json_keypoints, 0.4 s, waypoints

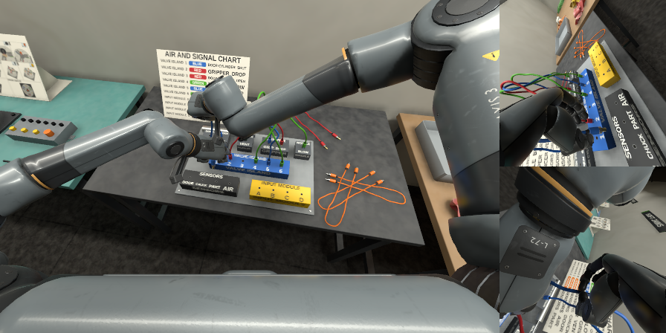R 586 122 279, 53 -18 -83, 33 94 0, 0, tips 17 36 108, 24 51 109, 6 45 63, -14 42 56. L 496 123 176, 37 20 -91, -23 97 12, 27, tips 17 -25 123, 25 -69 125, 6 -69 124, -15 -69 121. Base. Head 0 57. Camera 120 0 715, 54 0 -84, 0 -100 0
{"right": {"points": [522.7, 144.1, 379.0, 582.6, 112.9, 279.4, 589.2, 131.8, 279.4], "thumb": [17.2, 35.5, 108.1], "index": [24.3, 51.0, 109.0], "middle": [5.6, 44.8, 63.4], "ring": [-13.5, 42.4, 56.2]}, "left": {"points": [450.9, 99.3, 284.8, 490.3, 146.2, 178.9, 501.3, 100.5, 173.3], "thumb": [17.0, -25.0, 123.4], "index": [25.5, -68.5, 124.6], "middle": [5.6, -68.9, 124.2], "ring": [-14.5, -68.9, 120.9]}, "base": [0.0, 0.0, 0.000], "head": [-0.001, 0.999]}

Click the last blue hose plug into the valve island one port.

{"right": {"points": [522.6, 143.9, 379.1, 582.5, 112.6, 279.5, 589.2, 131.7, 279.5], "thumb": [18.4, 43.0, 104.5], "index": [24.3, 44.5, 105.0], "middle": [5.6, 44.8, 63.3], "ring": [-13.4, 42.3, 56.4]}, "left": {"points": [465.2, 102.4, 267.1, 501.8, 149.1, 160.2, 512.6, 103.6, 154.4], "thumb": [16.9, -24.3, 124.1], "index": [25.0, -67.9, 125.0], "middle": [5.6, -68.8, 124.1], "ring": [-14.4, -68.3, 120.9]}}
